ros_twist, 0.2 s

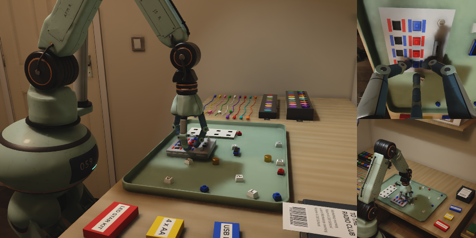R 394 26 43, 0 0 -100, 88 -47 0, 27, tips 0 -22 146, 18 11 147, -18 11 146. Base. Camera 644 -768 352, -32 91 -27, 95 32 -4

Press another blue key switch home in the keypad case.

twist: {linear: {x: -0.004, y: 0.018, z: 0.031}, angular: {x: 0.00, y: 0.00, z: 0.00}}
gripper: {position: 0.015}
thumb: {thumb_x: 0.000, thumb_y: 0.012, thumb_z: 0.004}
index: {index_x: -0.008, index_y: -0.007, index_z: 0.009}
middle: {middle_x: 0.010, middle_y: -0.004, middle_z: 0.005}
cmd_vel: {linear: {x: 0.000, y: 0.000}, angular: {z: 0.00}}
